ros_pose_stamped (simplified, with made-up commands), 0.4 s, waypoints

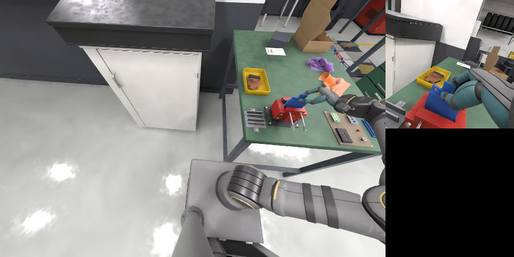R 419 -261 142, 23 52 -82, 97 -6 23, 0, tips 19 38 102, 20 49 106, 5 45 105. Base. Camera 4 164 563, 48 5 -87, 10 -100 0
pose: {position: {x: 0.4192, y: -0.2608, z: 0.1419}, orientation: {x: -0.674, y: -0.676, z: -0.279, w: 0.107}}
gripper: {position: 0.0000}
thumb: {thumb_x: 0.0189, thumb_y: 0.0383, thumb_z: 0.1017}
index: {index_x: 0.0200, index_y: 0.0491, index_z: 0.1063}
middle: {middle_x: 0.0051, middle_y: 0.0452, middle_z: 0.1050}
base: {forward: 0.0000, left: 0.0000, turn_left: 0.000}

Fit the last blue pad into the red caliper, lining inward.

pose: {position: {x: 0.4199, y: -0.2605, z: 0.1396}, orientation: {x: -0.674, y: -0.676, z: -0.280, w: 0.105}}
thumb: {thumb_x: 0.0182, thumb_y: 0.0372, thumb_z: 0.1018}
index: {index_x: 0.0200, index_y: 0.0504, index_z: 0.1064}
middle: {middle_x: 0.0053, middle_y: 0.0474, middle_z: 0.1051}
base: {forward: 0.0001, left: 0.0000, turn_left: 0.000}
